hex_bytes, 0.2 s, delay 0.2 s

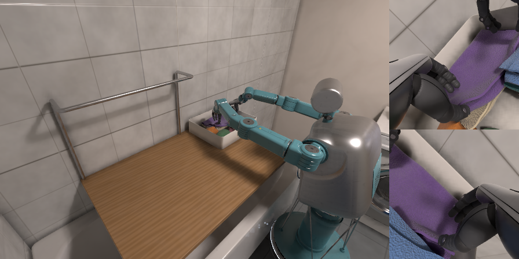R 290 673 1370, -3 100 3, -67 -4 74, 37, tips 15 21 124, 21 73 125, 4 73 126. L 159 673 1246, 9 99 10, 32 7 -95, 36, tips 15 -21 124, 21 -72 125, 5 -73 125. Base. Camera 762, -1 51 86, 100 1 0

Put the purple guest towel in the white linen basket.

8257966F38008008009D38008008008008008008008008008368616F48008008009FC800800800800800800800800800800800800
